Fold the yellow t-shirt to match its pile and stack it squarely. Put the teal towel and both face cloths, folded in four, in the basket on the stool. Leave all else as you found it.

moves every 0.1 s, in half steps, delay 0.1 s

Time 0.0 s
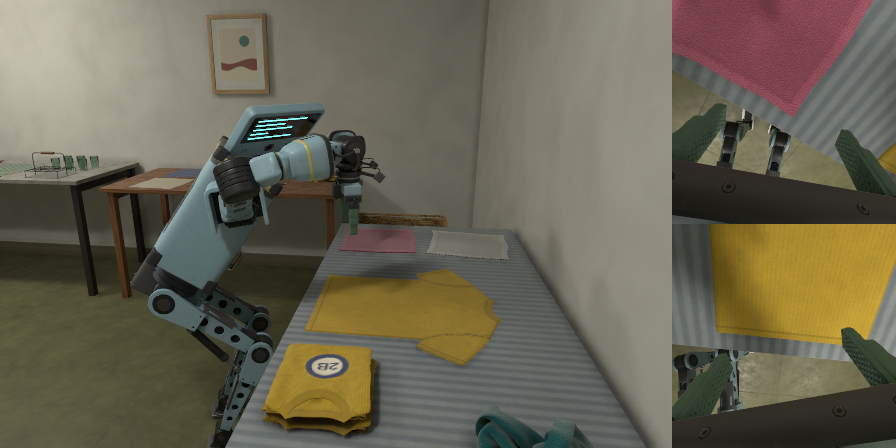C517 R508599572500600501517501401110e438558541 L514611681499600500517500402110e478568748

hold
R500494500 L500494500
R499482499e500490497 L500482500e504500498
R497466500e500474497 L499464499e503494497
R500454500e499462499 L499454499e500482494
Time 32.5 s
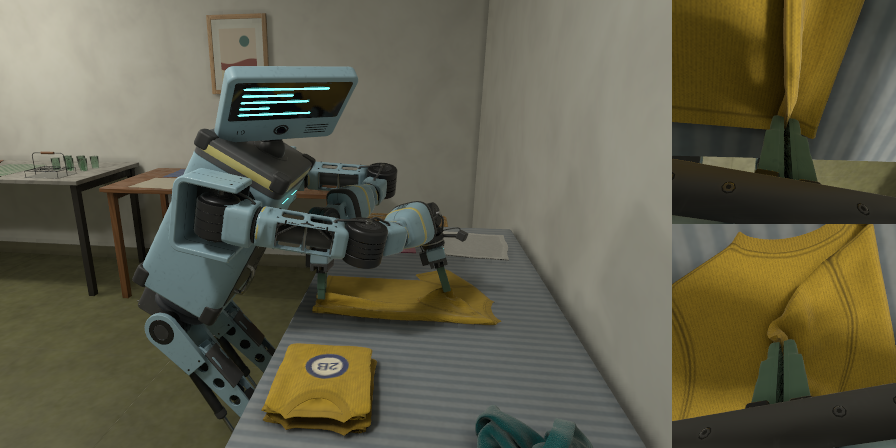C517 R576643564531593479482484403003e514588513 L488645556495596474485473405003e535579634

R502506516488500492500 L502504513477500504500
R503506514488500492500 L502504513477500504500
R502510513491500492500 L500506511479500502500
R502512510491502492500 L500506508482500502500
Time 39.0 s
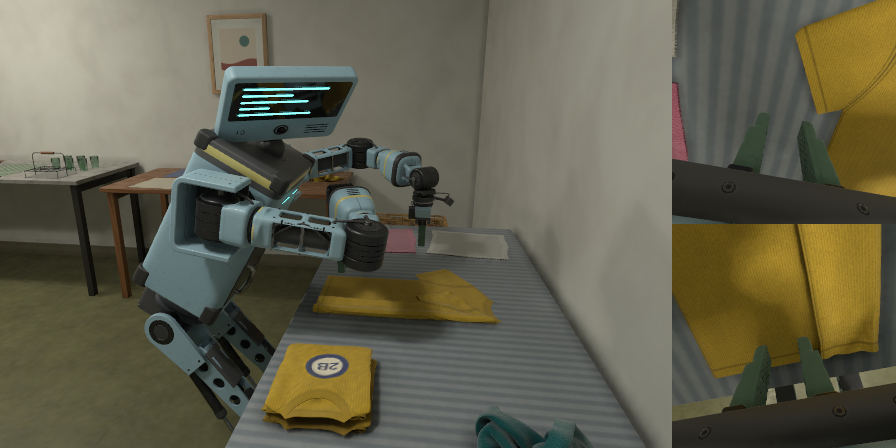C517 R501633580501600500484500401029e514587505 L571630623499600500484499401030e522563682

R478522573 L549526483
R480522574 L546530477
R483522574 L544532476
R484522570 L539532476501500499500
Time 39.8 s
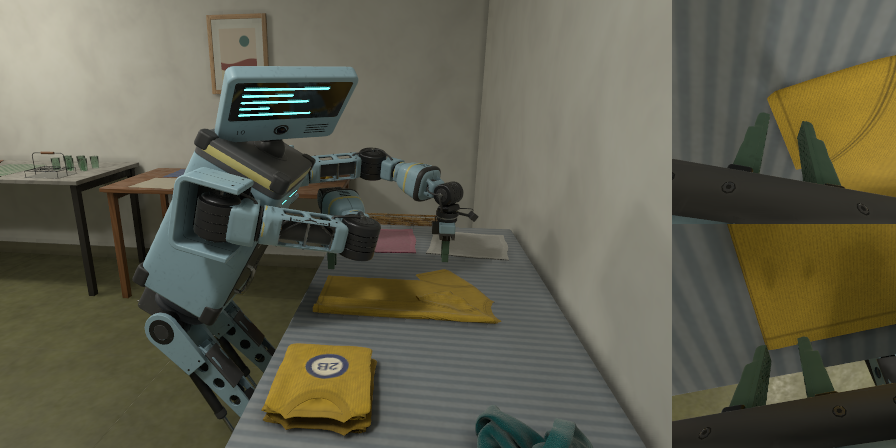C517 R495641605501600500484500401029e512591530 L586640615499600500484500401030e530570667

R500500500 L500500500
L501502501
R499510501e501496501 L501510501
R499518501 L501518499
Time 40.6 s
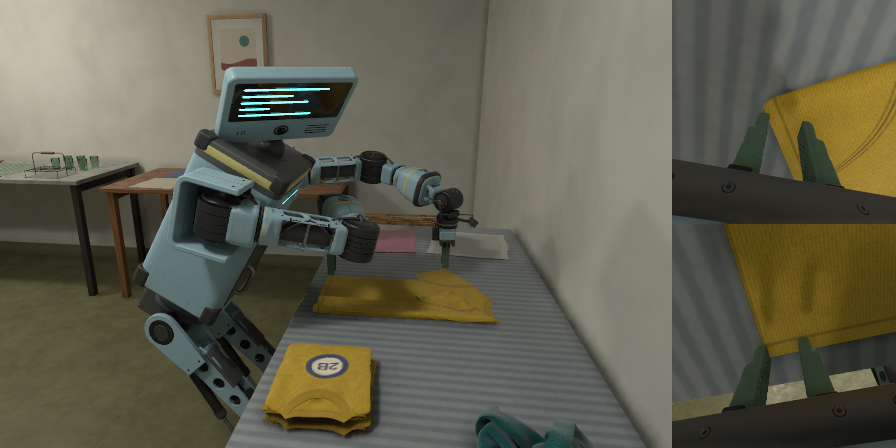C517 R494647605501600500484500401029e511594530 L586647614500600500484500401030e531573665

R497528500 L501526499e501504493
R499522501 L501522499e501502493
R499512501 L501512499e500504497
hold
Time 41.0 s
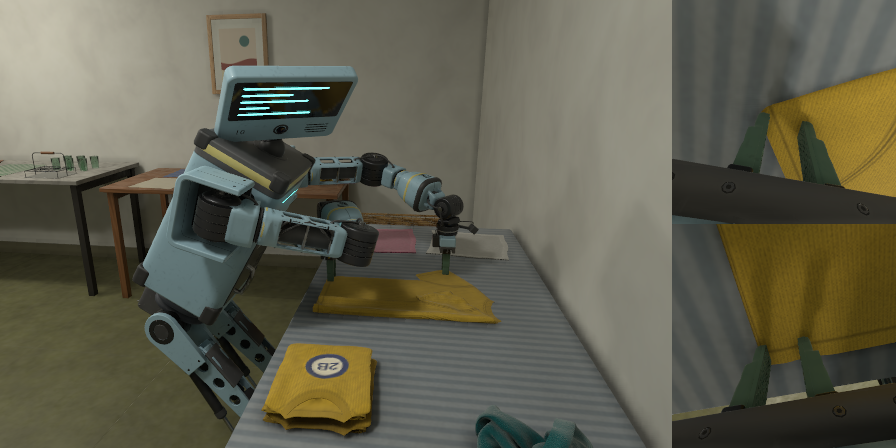C517 R494651606501600500484500401029e510595530 L586651614500600500484500401030e531575664

hold
L500504500
L500506500
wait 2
R499508499500500500496 L499506499500500500494
R500508497500500500490 L500506497500500500490
R498508496 L498506496
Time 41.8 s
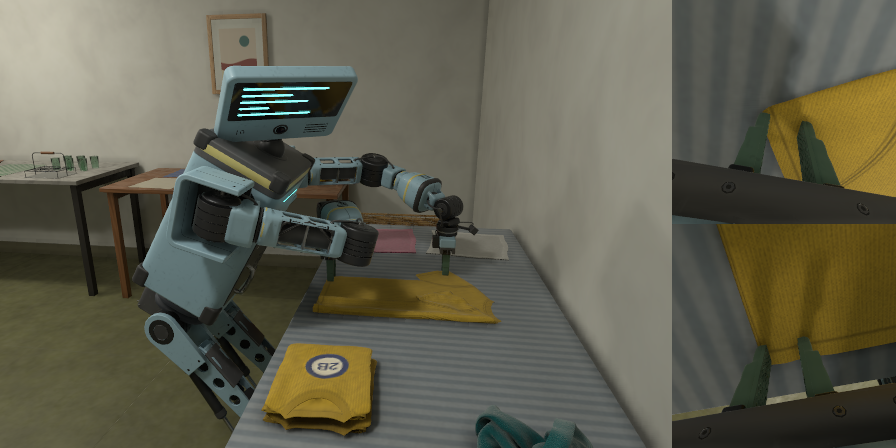C517 R494651605501600500485500401020e510595530 L586651614500600500484500401021e531575664

R500508494500500500495 L498506496500500500494
R500508494 L500506494
R500508494500500500495 L500506494500500500495
hold
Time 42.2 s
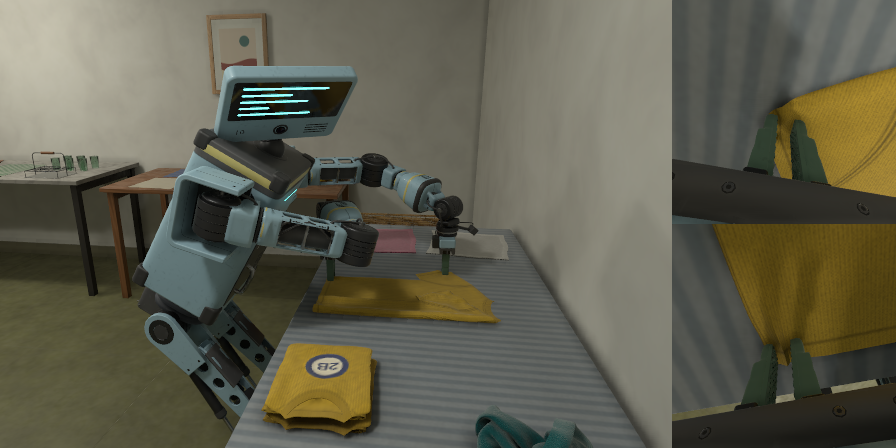C517 R493651605501600500485500401011e511596529 L586651613500600500484500401011e531575663

R500508494500502500497 L498506496499500501497
R500508492 L498506493
L498506493500500500495
R500508492499500501495 L498506493
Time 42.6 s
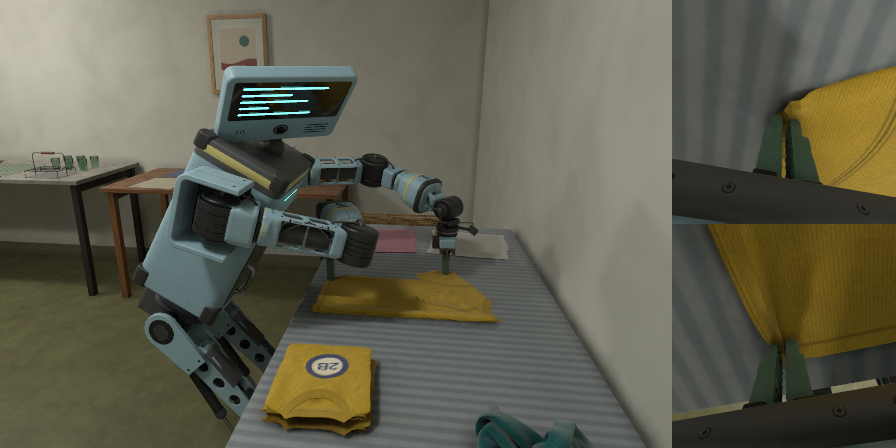C517 R493651604501600500484501401006e511596528 L586651612500600500484500401002e531575663

L498506493
hold
R500508494
hold
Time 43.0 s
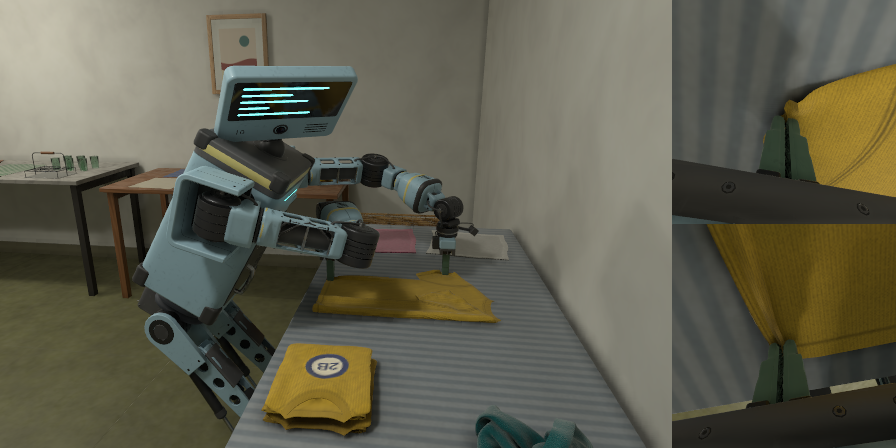C517 R493651604501600501484501401002e511596528 L586651612500600500484500401002e532575662

hold
R501500493500500500500 L500484494500500500500
R500490492503498500500 L498462490503500500500
R500482494504498498500 L500450489506500500500
R498480496504500498500 L497448486
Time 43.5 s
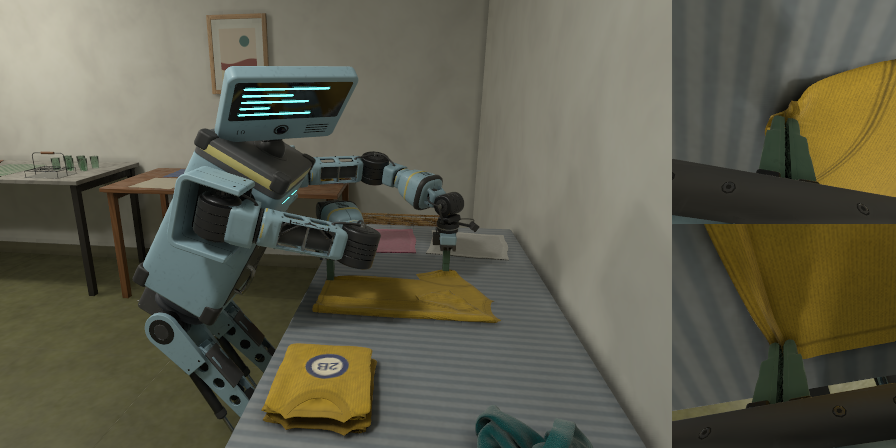C517 R493649602501600502485502401002e511595526 L586645610500600502484502401002e532571662

R498480493507500498500 L497450483504500496500
R498480493508500500500 L497452480504500493500
R498480490508500500500 L496454472505500491500
R497482486507500498500 L495454468507500490500
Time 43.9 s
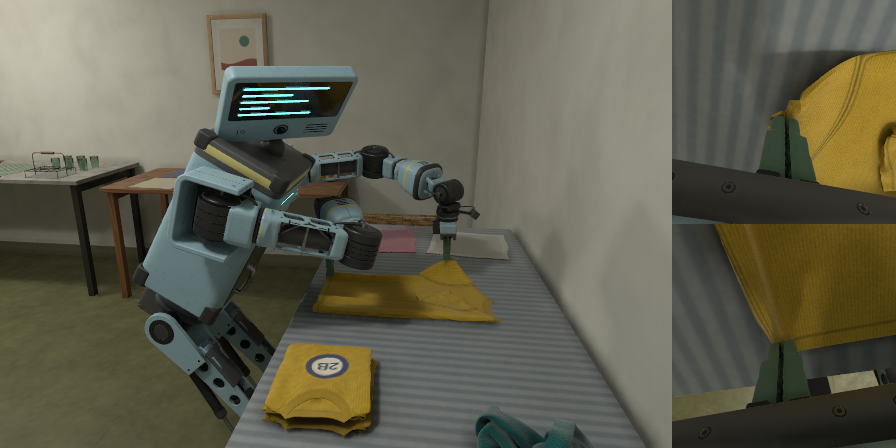C517 R493645601502600508485508402002e512594522 L585634605505600505484506401002e532566660

R497484483510500498500 L493458463507500490500
R497486483510500498500 L493462461505500489500
R498490482510500498500 L493468455505502489500e505472469
R498490482510500498500 L493470452505502489500
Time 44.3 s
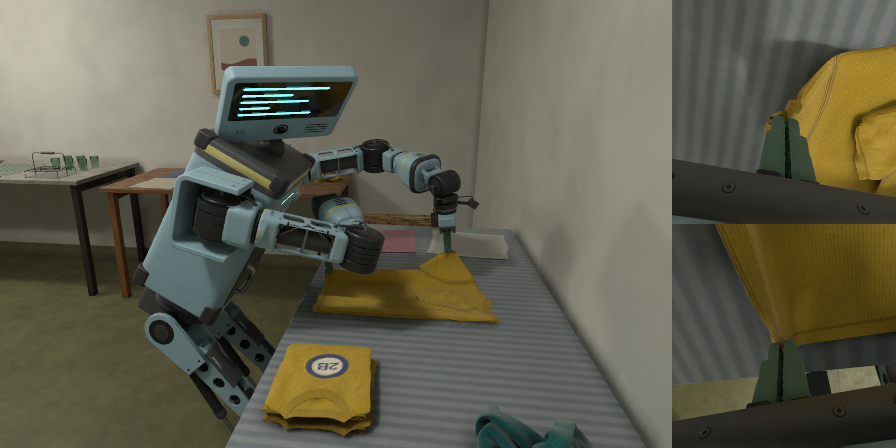C517 R492642597503599515485515402002e513594515 L583626597514599510485512402002e533560655

R497490480511500500500 L493474449507500487500
R497492480511500500500 L491476445507500487500
R497494480513500498500 L491480442507500487500
R497494480511500497500 L491482439507500487500
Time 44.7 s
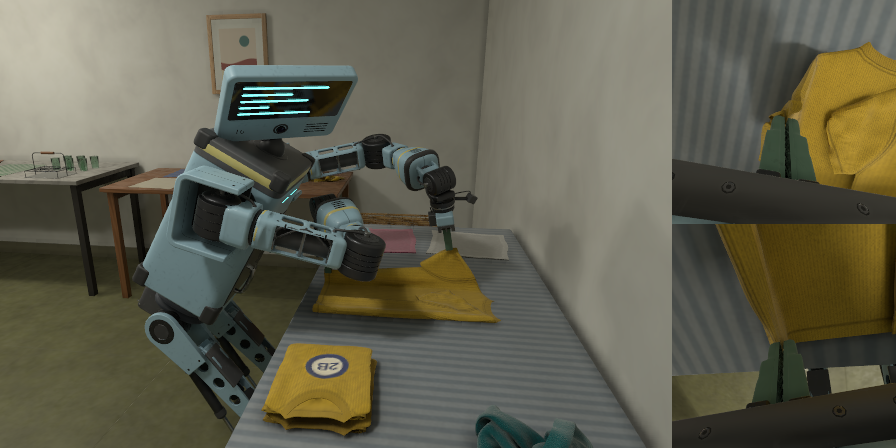C517 R491640592504597525485525404002e512596506 L581620583524596515486519403002e533555645

R497498480510500498500 L491490439507500487500
R497500480511500500500 L491496439507500487500
R498504479513500498500 L491506439505500489500
R498506479511500497500e492508456 L491514439505500489500
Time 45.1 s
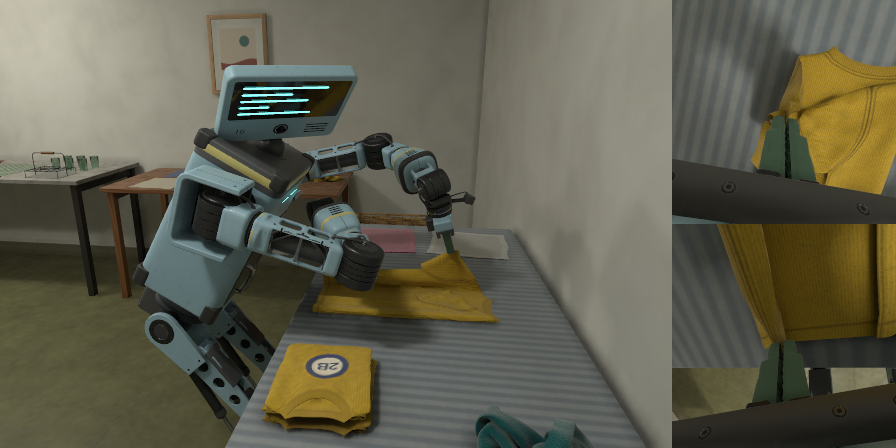C517 R491639588506595532485532407002e510598497 L579619571532593519488524404002e534554632

R497508480510500498500 L490522441505500489500e495508435
R498508482511500500500 L491524442505502489500e492508435
R498508482513500498500 L493524444505502489500
R497510483510500498500 L491530448505500489500
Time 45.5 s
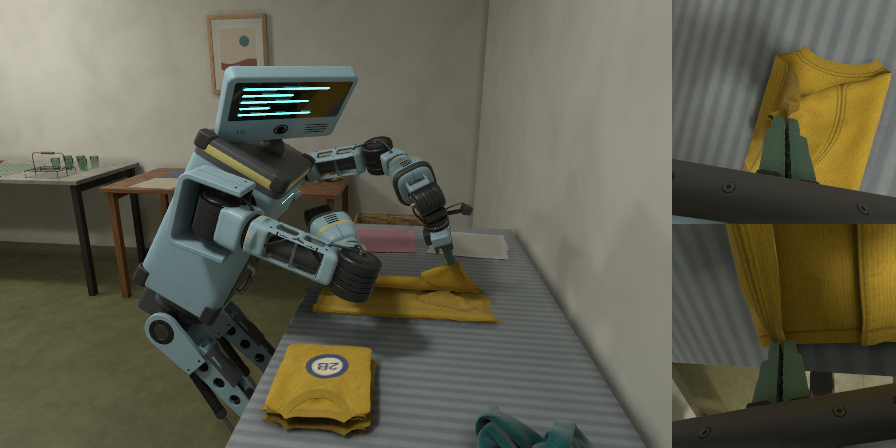C517 R490641584507592540486540410002e507601488 L577624559540589523490529405002e532557618

R497510486510500498500 L493532452504500490500
R497512486510500498500 L493536455503500491500
R497512486510500498500 L494540456503502491500
R498512487510500498500 L493542461503502491500
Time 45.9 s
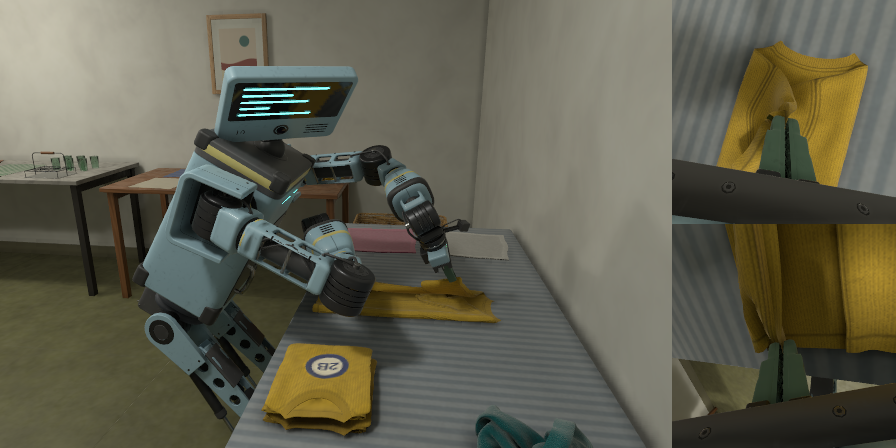C517 R490644581508588546486547413002e503604480 L576632548546585525492532406002e529563606

R500514489507500498500 L493542466501500493500
R500514492507500498500 L495544470500500494500
R498512493507500498500 L496544475500502494500
R498512493506500500500 L498542479
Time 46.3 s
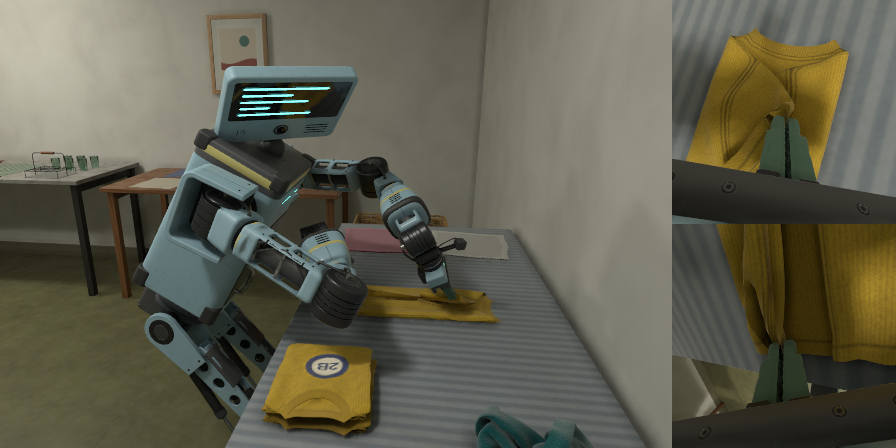C517 R489646579509585551487552416002e498607475 L574642542550583525493533406002e526570598

R498508496 L500526489
hold
hold
hold
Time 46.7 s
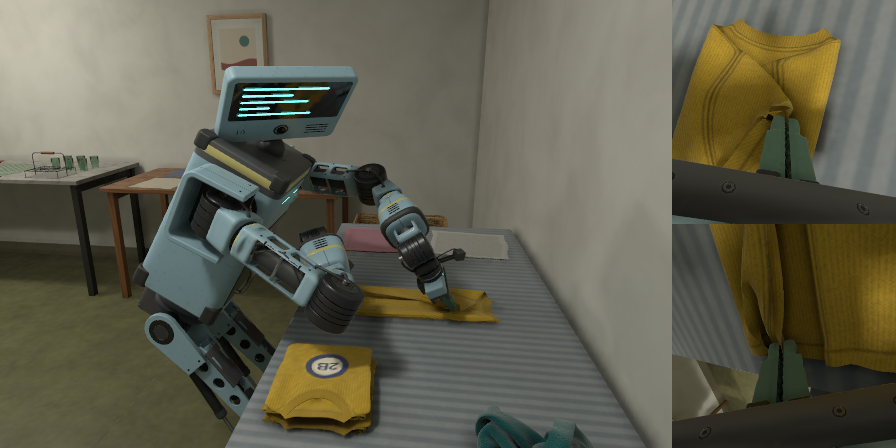C517 R489647578509585552487553416002e497608473 L574645540551583525493533406002e525573596

hold
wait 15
R500502494487500502500 L500502500494500500500e508504515
R498504487475500504500 L500504500490502502500
R498504487468500505500e538468547 L501506501486504503500
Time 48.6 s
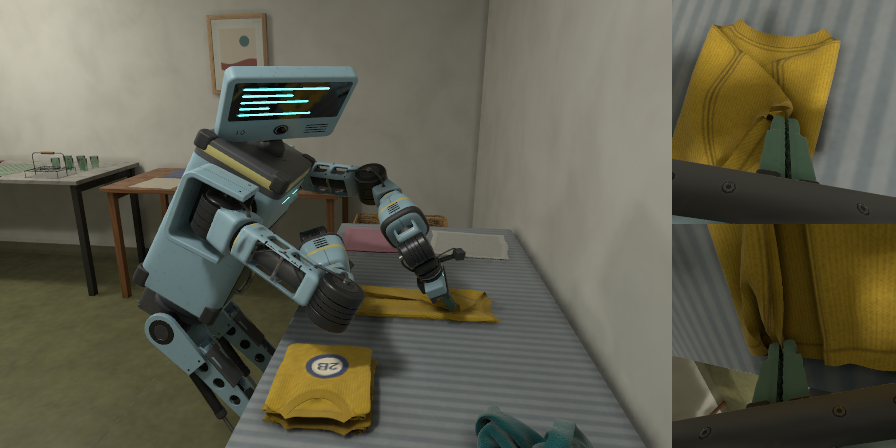C517 R489648577508588547486547413002e500606477 L574645540550583523493530405002e526573599

R498506487468500505510 L500504500486504503510
R498506490473500505505 L499504499486504503506
R498504493477500504503 L498504496486504503506
R500500497480500503500 L500502497484504502500
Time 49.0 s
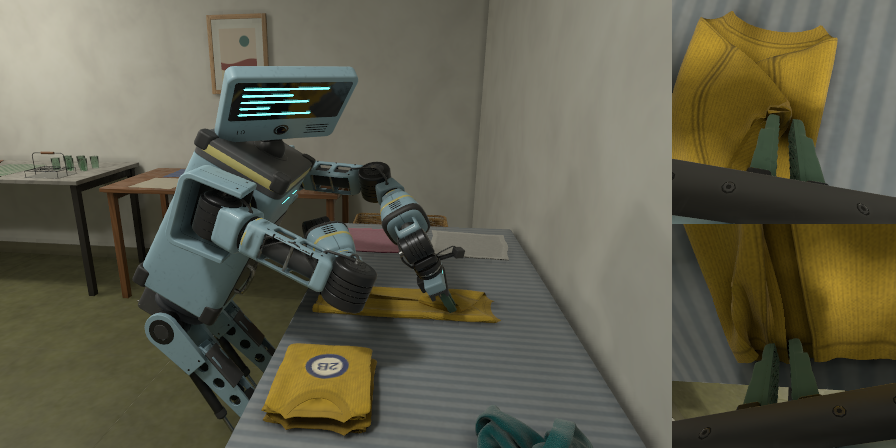C517 R489649575505596527485527405004e506601487 L574646540549586512489520403008e529573605

R500502497480500503506 L500502497484504502506
R500502497480500503500 L500502497486504503500
R498502496482500502500 L498502496487504502500
R497500489484500502500 L498502487487502502500
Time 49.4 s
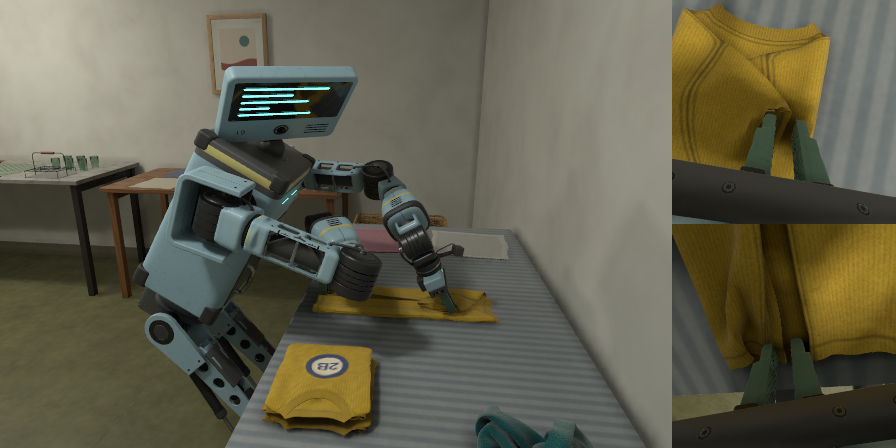C517 R489649574503599512485512402016e509599494 L574647540547588501486509401018e531572611

R497500480490500502500 L496502477487502502500
R496500475493500502500 L496504475487504502500
R496500475493500502500 L495504473489504503500
R496500477493500502500 L495502476489502503500
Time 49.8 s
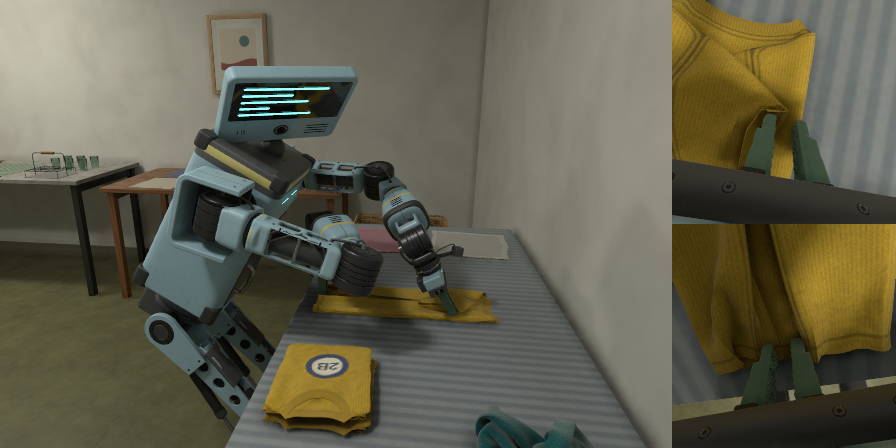C517 R488649570501600504484504401016e510597493 L574647535546588492484500401018e531574611

R496500475493500502500e501488490 L495500473489502500500
R495494470 L495498470489502500500
R496484469497500500503 L492492471493502502500
R499472472 L493474488497502503500
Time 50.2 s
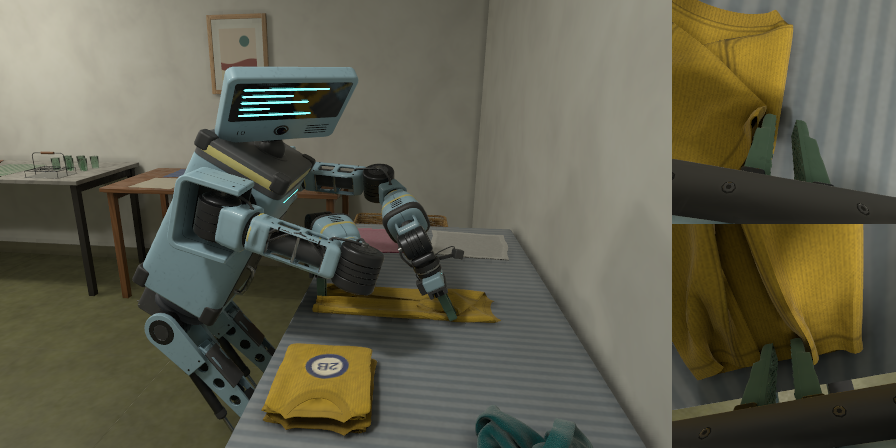C517 R487648564501600500484500401016e509595489 L572647529545588484483491402018e531575609

R501462476500500500500 L493460507504500504503
R503458476 L495454520507498507500
R505458474500498500504 L495456523507500507504
R513462466500492500500 L497462538510506507500
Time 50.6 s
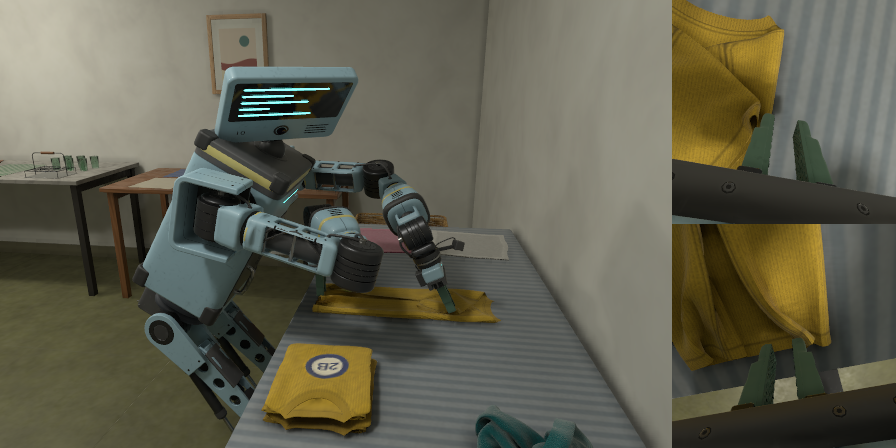C517 R488640558501600500484500401023e509589483 L571639530542590487483494402023e532569612

R517466456500486500500 L500470555512512508500
R521468451500484500500 L502472562510516510500
R521470451499484501505 L501472564510516510505
R520470453499484501500 L501472564512516511500
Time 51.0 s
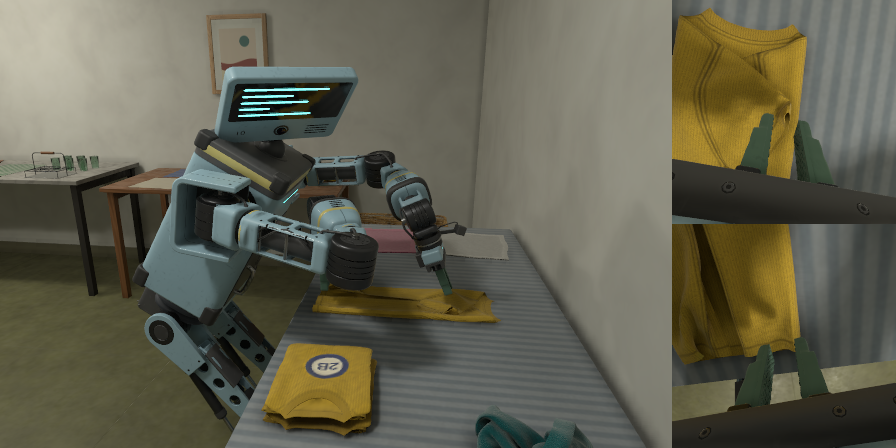C517 R491633549501600500495500400027e504583471 L571632542535593490474500404028e534564623

R520470450500482500500 L501472564512514511500
R520468450500482500500 L502472562510514510500
R518470454499484499500e467472453 L500474558512514508500
R512482473 L501484537509510505500
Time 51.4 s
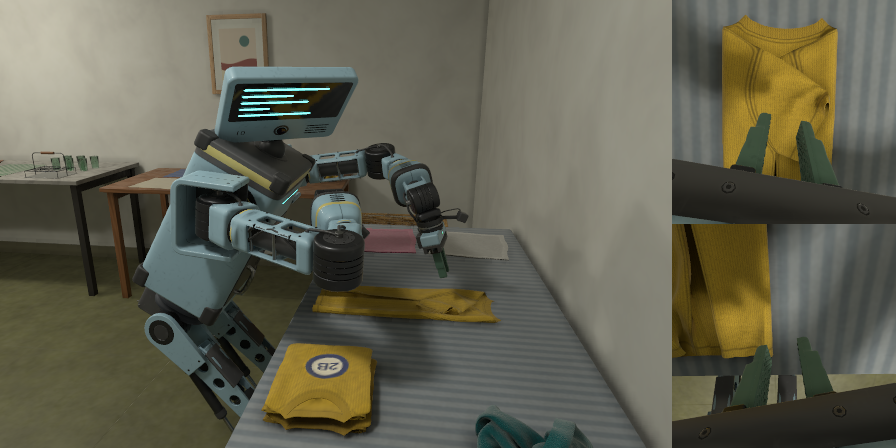C517 R496626538501600501508501400028e497578459 L571625556527596494463505407028e535560634

R504494490500498500503 L500496511503504503503
hold
hold
hold
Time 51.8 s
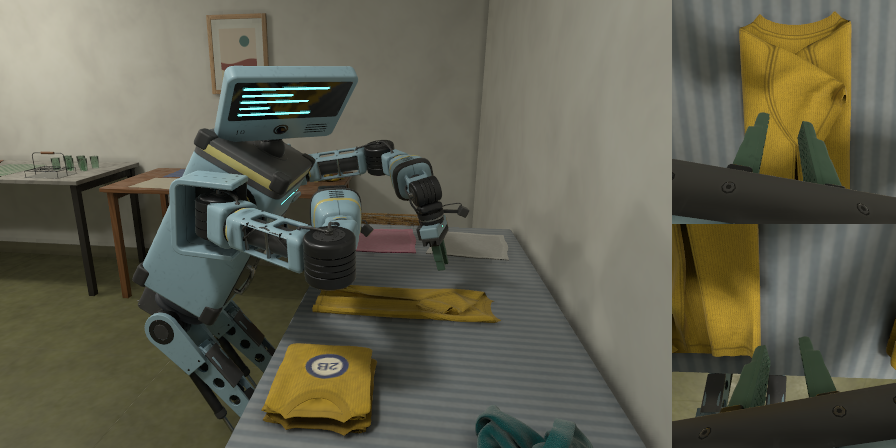C517 R497624535501600501510500401031e495577458 L571624559525597496459507409031e535559635

hold
B504500500
L500500500 B514499499
B523498499
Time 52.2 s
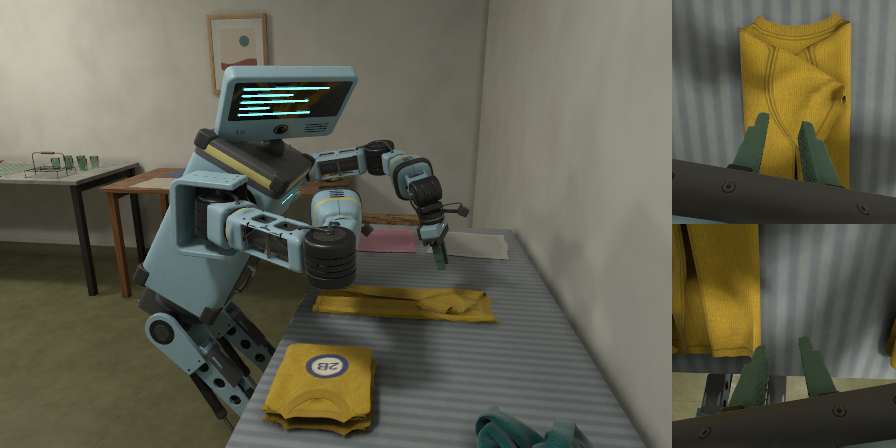C517 R498624535501600500510500401031e498577458 L573623558526597496460507409031e537559634

B523498499
B514499500
hold
hold
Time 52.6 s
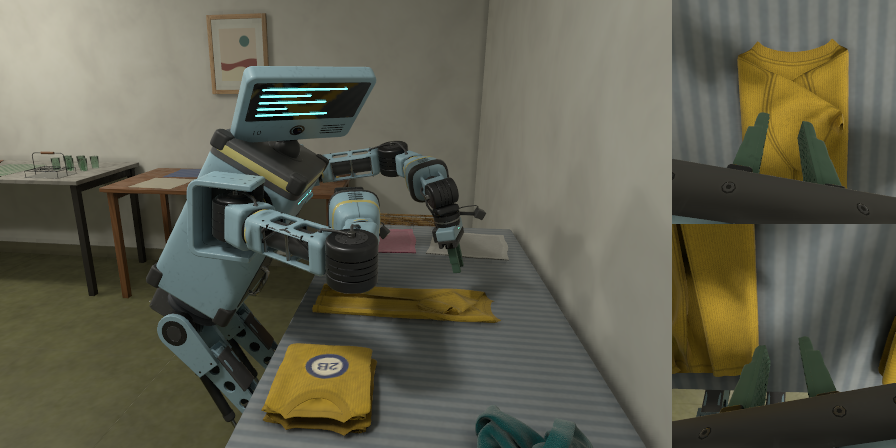C517 R505624533501600500510500400031e504577456 L580624557525597496459507409031e544559632

hold
hold
hold
hold
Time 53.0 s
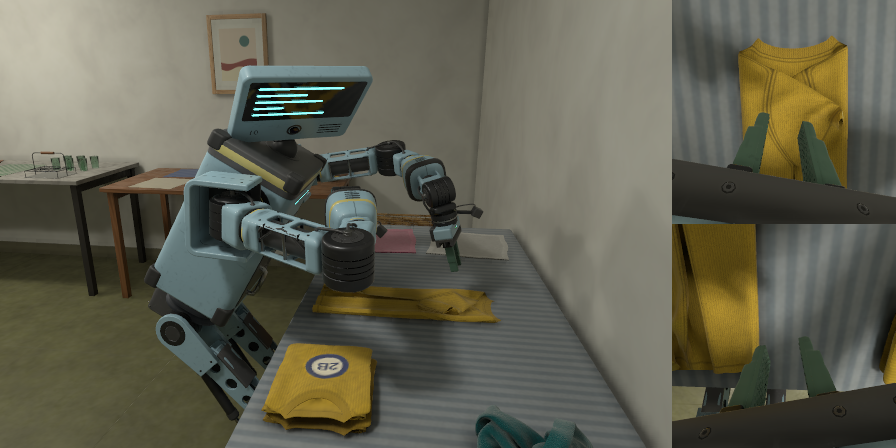C517 R505624533501600500510500400031e504577456 L580624557525597496459507409031e543559632

hold
R514500494500494500500 L503500506500492503500
R531500488500488500500 L509502511499484504500
R539500485500484500500 L512502514497478506500
